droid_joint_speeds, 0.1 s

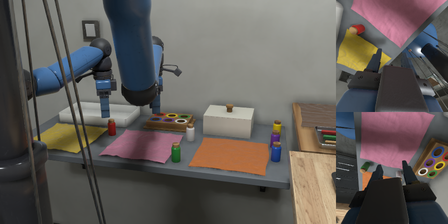R joints -1 19 89 0 -108 -106, 549 -203 952, 0 0 -100, 96 29 0, 56. L joints -31 22 85 0 -107 -42, 497 -31 951, 1 0 -100, -96 -30 -1, 56. Torso joints 775. Base. Camera -675 -381 1360, 94 10 -33, 10 -99 -1

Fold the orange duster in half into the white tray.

[-0.02, -0.01, 0.03, -0.01, -0.02, 0.01, 0.40, 0.01, -0.02, 0.04, 0.00, -0.01, -0.01, 0.40, 0.000, 0.116, -0.136, -0.56]
